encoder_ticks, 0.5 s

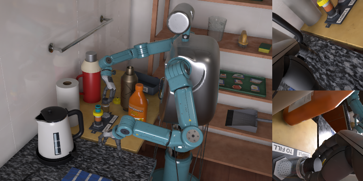R joints 73 10 -79 71 106 -65 -97, 457 78 930, 22 31 -92, -76 65 4, 32, tips 15 22 124, 21 68 126, 4 69 125. L joints -28 39 36 120 69 -69 -32, 310 429 882, 0 0 -100, -90 43 0, 96, tips 15 12 123, 21 -106 124, 4 -106 125. Torso joints 341. Base. Camera -45 1546 1849, 19 -86 -48, -97 -25 5
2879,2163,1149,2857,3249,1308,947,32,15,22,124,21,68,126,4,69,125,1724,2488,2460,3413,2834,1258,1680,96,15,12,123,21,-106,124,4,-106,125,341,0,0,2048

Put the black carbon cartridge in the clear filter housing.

2878,2162,1133,2849,3259,1322,934,17,16,35,122,20,59,124,4,66,124,1724,2488,2461,3414,2835,1258,1681,96,15,12,123,21,-106,124,4,-106,125,341,0,0,2048
